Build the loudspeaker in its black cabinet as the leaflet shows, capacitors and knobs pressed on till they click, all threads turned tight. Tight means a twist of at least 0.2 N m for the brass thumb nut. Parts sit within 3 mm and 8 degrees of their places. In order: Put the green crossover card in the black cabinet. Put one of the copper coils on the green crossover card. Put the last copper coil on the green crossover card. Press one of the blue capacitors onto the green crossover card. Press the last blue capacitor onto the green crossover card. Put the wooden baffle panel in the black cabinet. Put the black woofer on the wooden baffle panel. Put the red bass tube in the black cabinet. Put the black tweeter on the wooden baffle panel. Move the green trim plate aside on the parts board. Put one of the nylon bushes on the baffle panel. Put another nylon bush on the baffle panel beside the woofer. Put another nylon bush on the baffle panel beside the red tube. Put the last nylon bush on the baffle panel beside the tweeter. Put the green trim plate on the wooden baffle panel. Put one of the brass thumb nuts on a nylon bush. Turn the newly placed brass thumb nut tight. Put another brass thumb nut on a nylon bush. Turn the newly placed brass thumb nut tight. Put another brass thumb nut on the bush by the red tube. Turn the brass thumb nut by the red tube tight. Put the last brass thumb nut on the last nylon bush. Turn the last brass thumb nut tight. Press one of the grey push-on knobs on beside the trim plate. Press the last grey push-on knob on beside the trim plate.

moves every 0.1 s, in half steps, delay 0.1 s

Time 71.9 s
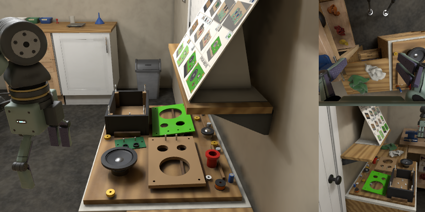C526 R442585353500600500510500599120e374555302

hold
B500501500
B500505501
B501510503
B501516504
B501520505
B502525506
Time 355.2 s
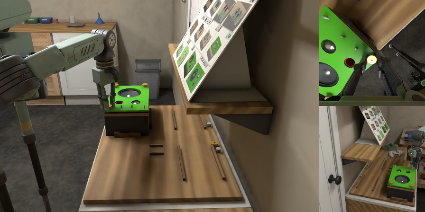C526 R448609476500600500426500432025e410555394

R500500500500504500500
hold
hold
R500500500500534500500e506510498
R500500498500566500500e502504502
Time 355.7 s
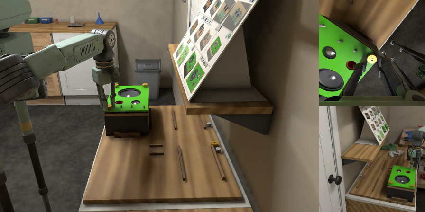C526 R448609477500600500419500441024e410555395

R500500498500576500500
R500500498500566500500
R498500500500542500500
hold
hold
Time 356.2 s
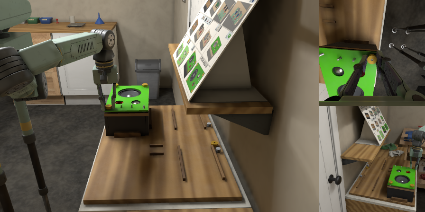C526 R448609476501600500401501490024e407550396

R500500502500500502500
hold
hold
R500500502500500500510
hold
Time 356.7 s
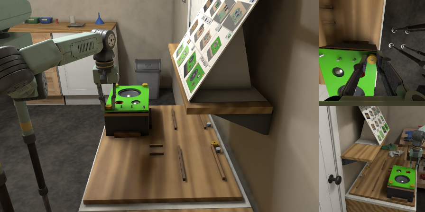C526 R448609476500600500400500490023e407550396

hold
hold
R500498500
R502486498502498500500
R506474498504494498500
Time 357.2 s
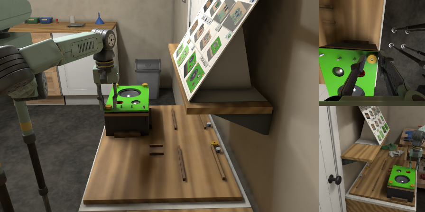C526 R448609476500600500400500490034e408550396

R518474495508484498500
R534484491510474496500
R553492486512460492500
R567496483514448489503e525572481
R579500479515440485500
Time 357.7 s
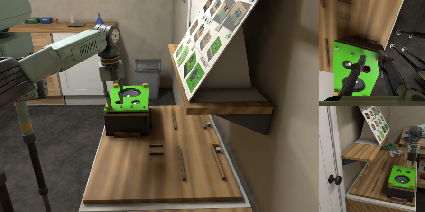C526 R457604474504600509406506467034e408557393

R589506476515434479500
R587510477513432473500
R587514479513432471500
R585518481513434467500
R583522481513434463500
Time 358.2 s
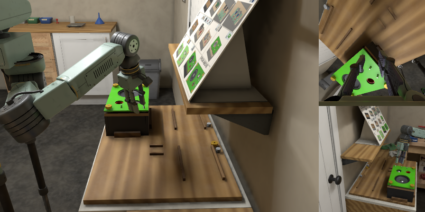C526 R482607468513595529450532420037e415583390

R579524481510438462500
R579526483508438458500
R581528483508440454500
R579530483506442452500
R577528483506446450500
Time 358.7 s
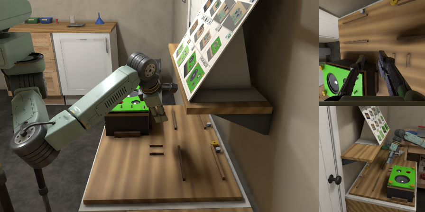C526 R503614463526584548514546412037e418603392

R577528485504448448500
R581530485502450446500
R583532485500450444500
R589536484498450444500
R593536484494450446500
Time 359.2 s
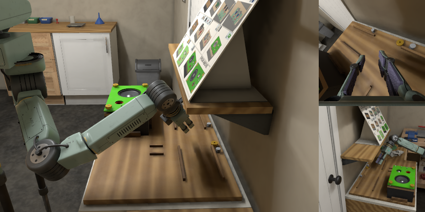C526 R522622459535570563566530431037e421616397

R602532486486450453500
R606524488479450463500
R588518493477460477500
R564514495479470487500
R534510497488486494500
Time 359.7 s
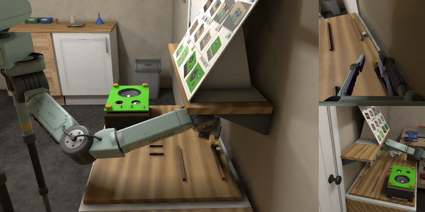C526 R546629456527568568593498465037e440612410

R514506499
hold
R500500500
hold
hold
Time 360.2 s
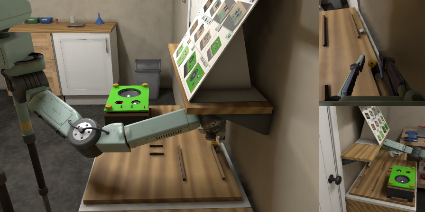C526 R549631456526570566595495468037e445608414

R502506498490500504500
R502514498480500509500
R502518502476500513500
R502518504478500513500
R502518504484500509500
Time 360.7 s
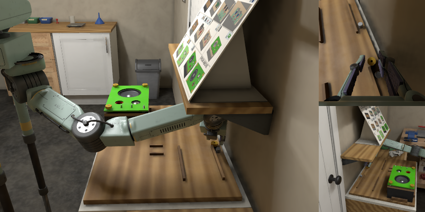C526 R549634456520580557595498469037e448604416

R500516502490500504500
R500512500496500502500
hold
hold
R500500500500500500464
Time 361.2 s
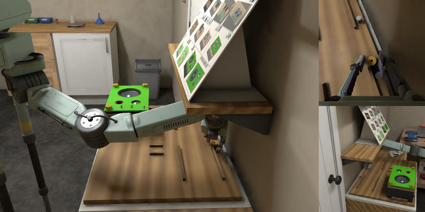C526 R549637456518584552595499469037e450602418

hold
hold
hold
hold
hold
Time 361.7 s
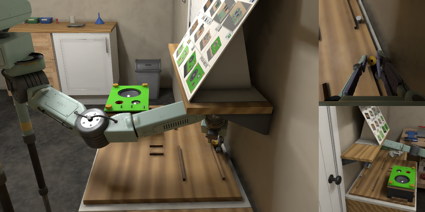C526 R549637456518584552595499469025e450602418

R500498500
R496488500506500494500
R488476498513502485500
R470472497519502477500
R448472502521502471500
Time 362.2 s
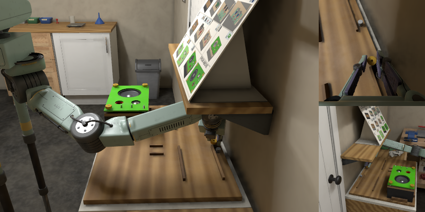C526 R548634456524579556595494468025e447604415

R426468509517502471500e406578442
R411456516511502474500e406568450
R407448522501500484500e426534461
R405446530494498496500
R409448536488496506500
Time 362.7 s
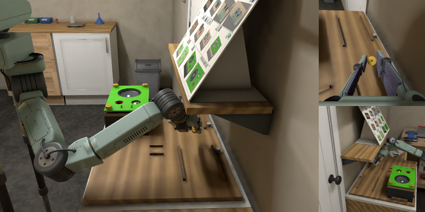C526 R527623460541568561591477465025e424620400

R411450540486494513500
R410450546489496516500
R410450546491498520500
R412452548493498522500
R416456547493498522500
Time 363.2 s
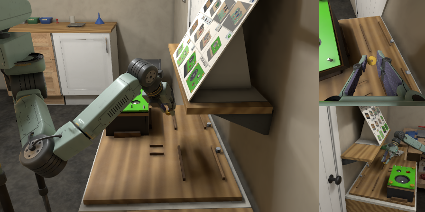C526 R503609470531578555594484469025e420610394

R418456547495498520500
R422462543497500518500
R445482530497500514500
R469500519498500510500
R486506509
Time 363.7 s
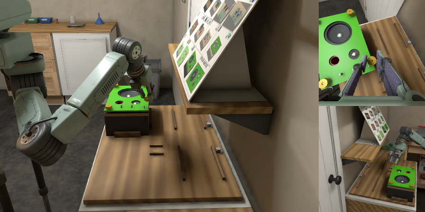C526 R485601481520584551595497469025e421599393

hold
R500500500500500502500
R500500500
hold
hold
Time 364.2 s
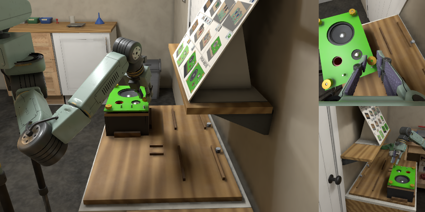C526 R483602481518584551595499469025e421599393

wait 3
R495502486
R493506474
R493510476
R498510490
R500508498
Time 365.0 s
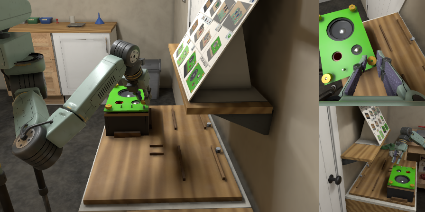C526 R482604477518584552595499469025e418602391

R500506500
R500506498
R500508500
R500510500
R500510500
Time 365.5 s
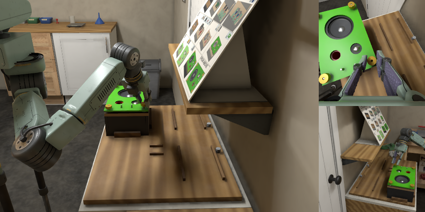C526 R482606477518584552595499469025e417602391

R500506500
hold
R500500500
hold
R500500500500500498511
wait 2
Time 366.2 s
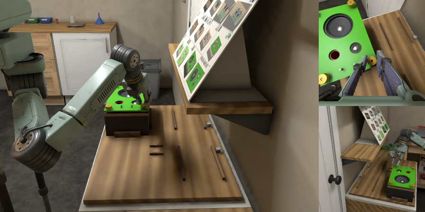C526 R482607477518584551595498469028e417604391

hold
R500500500496494502500
R500502502484466505500
R502502502470436505500
R502502504462420502500
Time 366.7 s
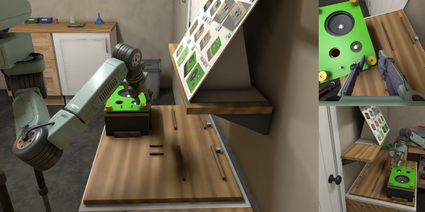C526 R482607477512586549598498479036e420601393

R500500502460418496500e543360528
R498502502460418490500e521340525
R498502496461420486500e513370530
R500506500465418481500e511406532
R502506498471420477496e503438522
